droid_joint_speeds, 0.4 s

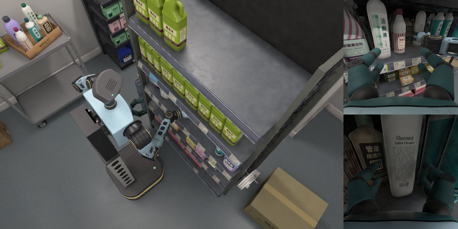R joints 1 3 -29 85 88 48 7, 573 -161 96, 95 -32 0, -32 -95 0, 90, tips 19 -53 131, 19 53 131, -19 53 131, -19 -53 131. L joints -23 52 -67 124 73 60 25, 274 98 106, 94 -33 0, -33 -94 0, 80, tips 19 48 131, 19 -48 131, -19 -48 131, -19 48 131. Torso joints 734. Base. Camera -97 -771 1655, 28 39 -88, 78 -62 -3

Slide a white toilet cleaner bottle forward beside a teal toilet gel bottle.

[0.20, 0.00, 0.04, -0.22, 0.05, -0.07, 0.06, 0.19, 0.000, 0.000, 0.000, 0.000, 0.000, 0.000, 0.000, 0.000, 0.000, 0.000, 0.000, 0.000, 0.00, 0.00, 0.00, 0.00, 0.00, 0.00, 0.00, 0.28, 0.000, 0.000, 0.000, 0.000, 0.000, 0.000, 0.000, 0.000, 0.000, 0.000, 0.000, 0.000, 0.000, 0.000, 0.000, 0.000]
